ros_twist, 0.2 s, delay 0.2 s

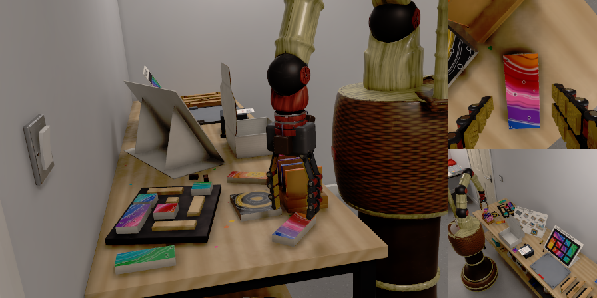R 367 408 907, 0 -1 -100, -85 53 0, 74. Base. Camera 451 1271 1307, 6 -95 -29, -100 -4 -8

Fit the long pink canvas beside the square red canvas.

twist: {linear: {x: 0.001, y: 0.002, z: -0.052}, angular: {x: 0.02, y: -0.01, z: 0.04}}
gripper: {position: 0.060}
cmd_vel: {linear: {x: 0.000, y: 0.000}, angular: {z: 0.00}}
